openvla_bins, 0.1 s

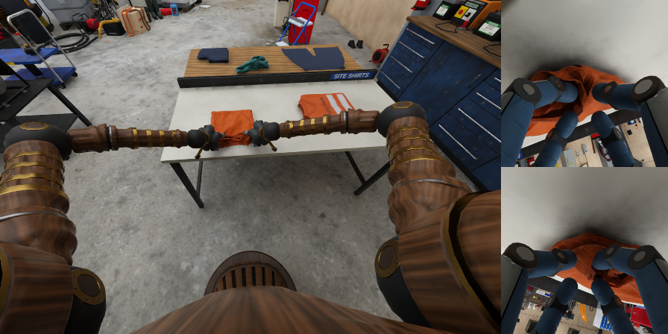R 23 -195 994, -26 -15 95, -96 -4 -27, 32, tips 0 -26 179, 24 0 179, 0 25 178, -25 0 178. L -206 -170 979, 9 -19 98, -96 24 13, 31, tips 0 26 179, 25 0 179, 0 -25 178, -25 0 178. Base. Head -5 55. Camera 760, 0 -57 -82

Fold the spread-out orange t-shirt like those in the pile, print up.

128 128 128 128 128 128 38 128 128 127 127 128 127 128 128 128 128 128 128 128 128 128 128 128 128 37 128 128 128 127 128 128 128 128 128 128 128 128 128 128 128 128 128
